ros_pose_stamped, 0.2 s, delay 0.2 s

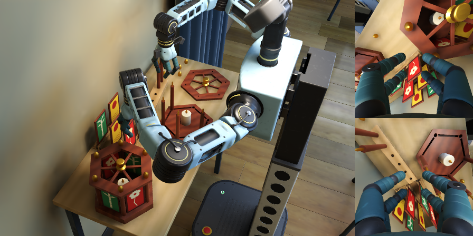R 442 -56 231, 0 0 -100, -90 44 0, 27, tips 19 -21 131, 19 22 131, -19 21 131, -19 -21 131. L 404 280 246, 0 0 -100, 72 69 0, 27, tips 18 22 131, 19 -22 131, -19 -22 131, -19 22 131. Base. Camera -65 1085 1285, 25 -64 -73, -92 -39 2
right_pose: {position: {x: 0.4421, y: -0.0562, z: 0.2309}, orientation: {x: -0.528, y: 0.849, z: 0.001, w: 0.001}}
right_gripper: {position: 0.0271}
right_thumb: {thumb_x: 0.0186, thumb_y: -0.0215, thumb_z: 0.1307}
right_index: {index_x: 0.0186, index_y: 0.0219, index_z: 0.1310}
right_middle: {middle_x: -0.0186, middle_y: 0.0206, middle_z: 0.1307}
right_ring: {ring_x: -0.0186, ring_y: -0.0209, ring_z: 0.1306}
left_pose: {position: {x: 0.4040, y: 0.2798, z: 0.2456}, orientation: {x: 0.392, y: 0.920, z: -0.001, w: 0.000}}
left_gripper: {position: 0.0275}
left_thumb: {thumb_x: 0.0185, thumb_y: 0.0221, thumb_z: 0.1308}
left_index: {index_x: 0.0186, index_y: -0.0216, index_z: 0.1310}
left_middle: {middle_x: -0.0186, middle_y: -0.0216, middle_z: 0.1308}
left_ring: {ring_x: -0.0186, ring_y: 0.0216, ring_z: 0.1310}
base: {forward: 0.0000, left: 0.0000, turn_left: 0.000}

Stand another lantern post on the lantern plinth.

right_pose: {position: {x: 0.5212, y: -0.1317, z: 0.2122}, orientation: {x: -0.527, y: 0.850, z: 0.000, w: 0.000}}
right_gripper: {position: 0.0275}
right_thumb: {thumb_x: 0.0186, thumb_y: -0.0216, thumb_z: 0.1307}
right_index: {index_x: 0.0186, index_y: 0.0227, index_z: 0.1309}
right_middle: {middle_x: -0.0186, middle_y: 0.0215, middle_z: 0.1306}
right_ring: {ring_x: -0.0186, ring_y: -0.0217, ring_z: 0.1305}
left_pose: {position: {x: 0.4046, y: 0.2789, z: 0.2456}, orientation: {x: 0.392, y: 0.920, z: -0.001, w: 0.000}}
left_gripper: {position: 0.0279}
left_thumb: {thumb_x: 0.0185, thumb_y: 0.0223, thumb_z: 0.1307}
left_index: {index_x: 0.0186, index_y: -0.0220, index_z: 0.1311}
left_middle: {middle_x: -0.0186, middle_y: -0.0219, middle_z: 0.1309}
left_ring: {ring_x: -0.0186, ring_y: 0.0220, ring_z: 0.1311}
base: {forward: -0.0001, left: 0.0001, turn_left: 0.000}
